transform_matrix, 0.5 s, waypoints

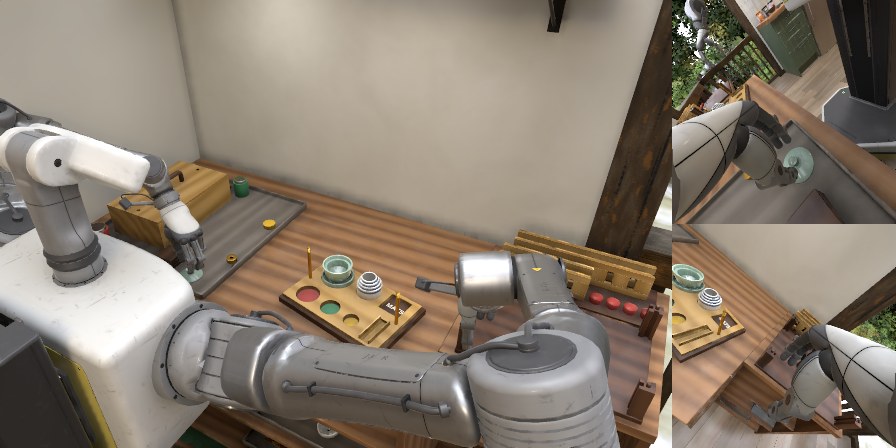R 446 -442 176, 0 0 -100, 100 9 0, 70, tips 12 8 134, 25 94 136, 6 94 135, -11 94 131. L 451 263 52, -1 -3 -100, 24 97 -3, 38, tips 14 -23 134, 25 -77 136, 7 -78 135, -11 -43 71. Base. Camera -247 -572 866, 71 41 -57, 49 -87 -2
right matrix: -0.094 0.996 0.002 0.446 0.996 0.094 0.000 -0.442 0.000 0.002 -1.000 0.176; gripper: 0.070; thumb: 0.012 0.008 0.134; index: 0.025 0.094 0.136; middle: 0.006 0.094 0.135; ring: -0.011 0.094 0.131
left matrix: -0.970 0.244 -0.008 0.451 0.244 0.969 -0.025 0.263 0.002 -0.026 -1.000 0.052; gripper: 0.038; thumb: 0.014 -0.023 0.134; index: 0.025 -0.077 0.136; middle: 0.007 -0.078 0.135; ring: -0.011 -0.043 0.071
base: 0.000 0.000 0.000

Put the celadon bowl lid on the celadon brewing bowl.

right thumb: 0.011 0.007 0.134; middle: 0.006 0.093 0.135
left matrix: -0.970 0.243 -0.008 0.451 0.243 0.970 -0.025 0.263 0.002 -0.026 -1.000 0.031; gripper: 0.032; thumb: 0.014 -0.027 0.134; index: 0.025 -0.075 0.136; middle: 0.007 -0.075 0.135; ring: -0.011 -0.043 0.072
